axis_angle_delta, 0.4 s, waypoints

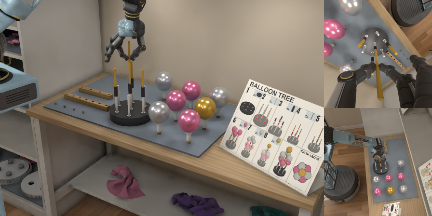R 698 0 305, 2 17 -98, -78 63 9, 3, tips 0 -16 175, 30 94 176, 0 10 177, -30 94 176. Camera -535 -1323 910, 67 61 -43, 68 -74 0

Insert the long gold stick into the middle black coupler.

position: 0.0 0.0 -1.1; gripper: 0.0; thumb: 0.0 1.7 -0.7; index: 0.0 0.0 0.1; middle: 0.0 -2.7 -1.4; ring: 0.0 0.0 0.0
